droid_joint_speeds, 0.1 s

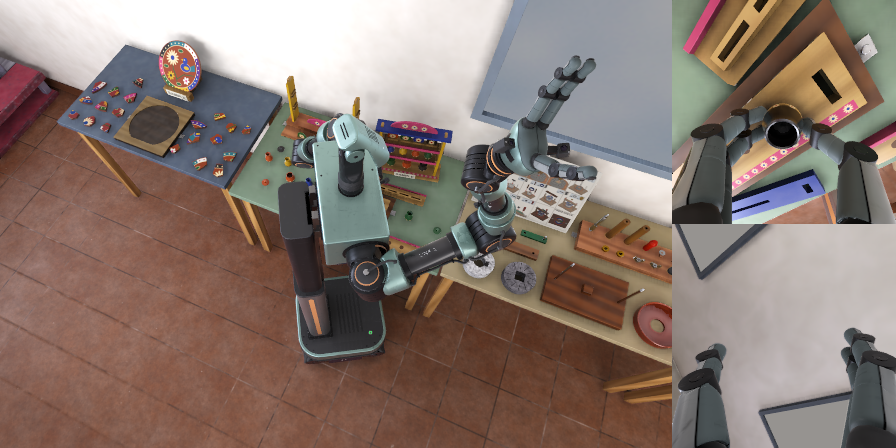R joints 103 -10 102 -35 -40 -76, 321 -258 2088, 22 -31 93, 15 95 28, 126, tips 0 -75 146, 12 74 147, -12 74 147. L joints -34 23 97 21 -63 108, 194 363 804, -2 0 -100, 26 -97 -1, 35, tips 0 26 145, 12 -26 147, -12 -25 147. Torso joints 922. Base. Camera -34 -596 2553, 3 44 -90, 99 -12 -3

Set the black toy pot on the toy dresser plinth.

[0.00, 0.00, 0.00, 0.00, 0.00, 0.00, 0.00, 0.000, 0.000, 0.000, 0.000, 0.000, 0.000, 0.000, 0.000, 0.000, 0.00, 0.00, 0.00, 0.00, 0.00, 0.00, 0.73, 0.000, 0.076, 0.010, 0.000, -0.055, 0.010, 0.000, -0.056, 0.010, 0.000, 0.000, 0.000, 0.00]
